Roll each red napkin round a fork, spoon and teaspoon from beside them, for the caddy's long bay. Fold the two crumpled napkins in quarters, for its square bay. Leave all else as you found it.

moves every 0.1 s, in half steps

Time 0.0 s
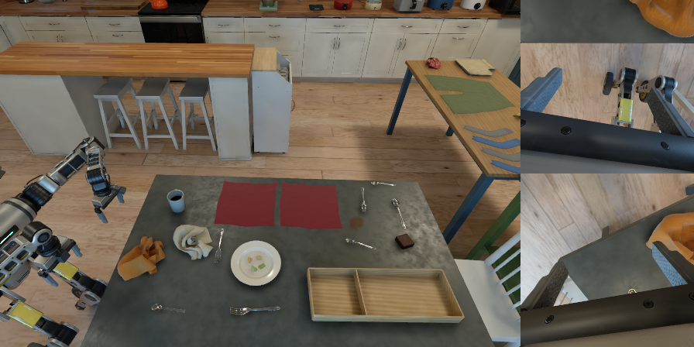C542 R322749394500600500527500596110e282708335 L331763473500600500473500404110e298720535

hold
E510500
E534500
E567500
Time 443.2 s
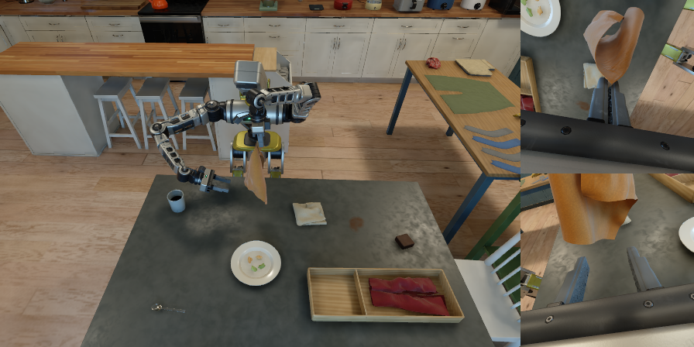C542 R458759509595531494494501400050e367723570 L497697506508600499506500600002e548660549

hold
hold
hold
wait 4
R500500500500500500490
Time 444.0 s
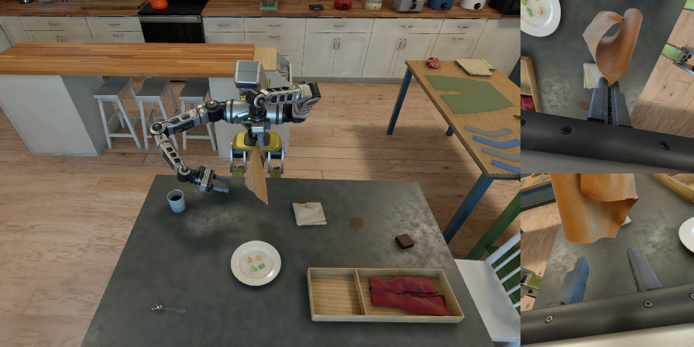C542 R458759509595531494494501400050e367723570 L497697506508600499506500600002e548660549

L500500500500492500500
L500500500502484500500e493494505
L500498500502476500500
L500498500500468498500
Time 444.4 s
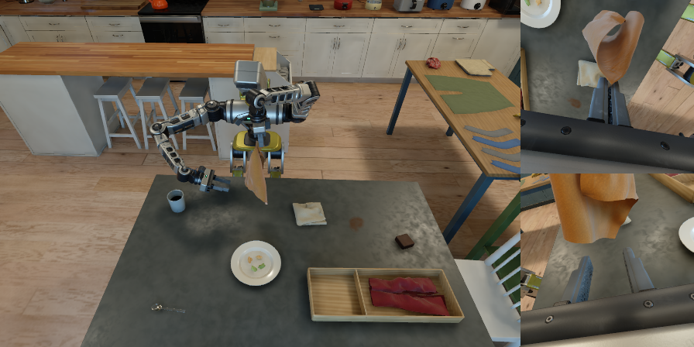C542 R458759509595531494494501400040e367723570 L497697506509600501494499600002e547659549

L502500500500464498500
L500500500500464500500
L500500500500464500500
L500500500500464498500e491494505
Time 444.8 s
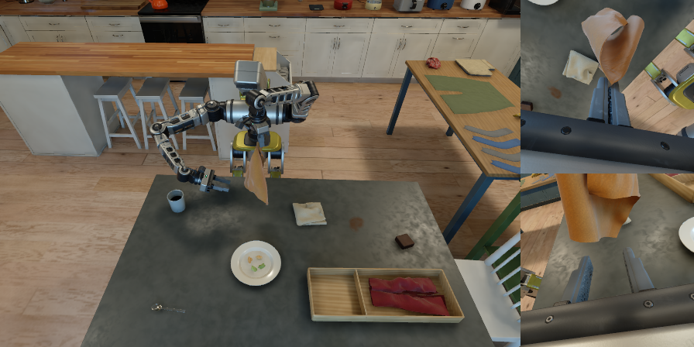C542 R458759509595531494494501400040e367723570 L497697506509600504464500593002e546659550

L500500500500464498500
L500498500500464500500
L502498500502462500500
L502500500502462500500
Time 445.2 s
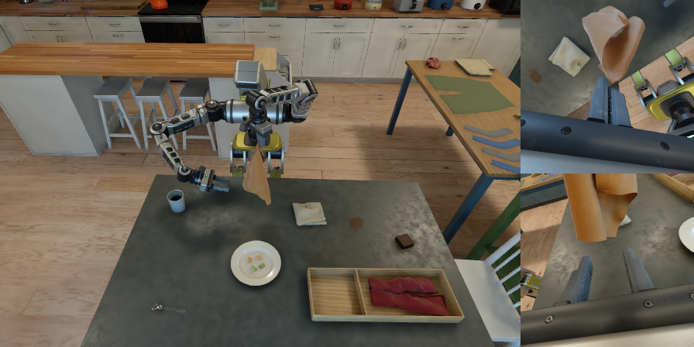C542 R458759509595531494494501400040e367723570 L497696506509599507439500579002e544658550

L500500500500464500500e493496507
L500500500500464500500
L500498500500464500500
L502498500502464500500e505506491
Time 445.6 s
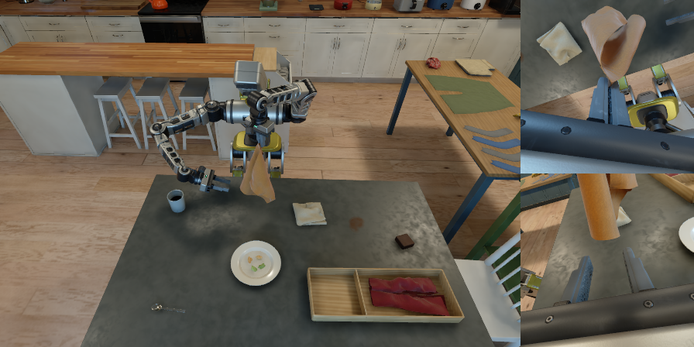C542 R458759509595531494494501400040e367723570 L497696506507599509422500562002e543658551

L502500500502464500500
L500500500502464500500
L500498500500464498500
L500498500500464498500e507506493
